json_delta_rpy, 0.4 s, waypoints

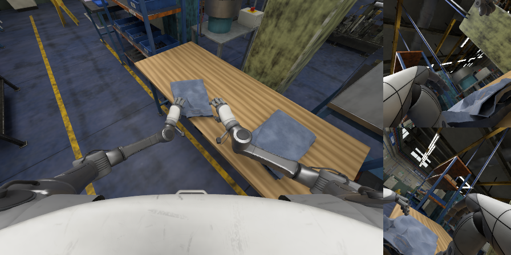R 581 -121 151, 70 26 -67, 63 23 74, 64, tips 12 11 134, 25 91 136, 6 91 136, -11 91 132. L 681 62 62, 80 -23 -55, -53 15 -83, 77, tips 11 -5 134, 25 -97 135, 6 -99 135, -12 -101 132. Base. Head 0 57. Camera 124 -1 694, 54 0 -84, 0 -100 0

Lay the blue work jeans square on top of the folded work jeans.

{"right": {"position": {"x": 0.2, "y": 0.0, "z": 0.3}, "rotation": {"roll": -0.2, "pitch": -0.2, "yaw": 0.1}, "thumb": {"thumb_x": 0.3, "thumb_y": -0.1, "thumb_z": 0.0}, "index": {"index_x": 0.0, "index_y": -0.7, "index_z": 0.0}, "middle": {"middle_x": 0.0, "middle_y": -0.6, "middle_z": 0.1}, "ring": {"ring_x": 0.0, "ring_y": 0.5, "ring_z": -0.7}}, "left": {"position": {"x": -6.3, "y": 1.9, "z": -8.4}, "rotation": {"roll": -0.9, "pitch": -3.0, "yaw": 0.1}, "grip": 0.59, "thumb": {"thumb_x": 0.9, "thumb_y": -12.9, "thumb_z": -0.5}, "index": {"index_x": 0.0, "index_y": 9.2, "index_z": 0.0}, "middle": {"middle_x": 0.0, "middle_y": 7.3, "middle_z": 0.0}, "ring": {"ring_x": 0.0, "ring_y": 11.0, "ring_z": 0.0}}, "base": {"forward": 0.1, "left": 0.4, "turn_left": 0.0}, "head": {"pan": 0.0, "tilt": -0.1}}
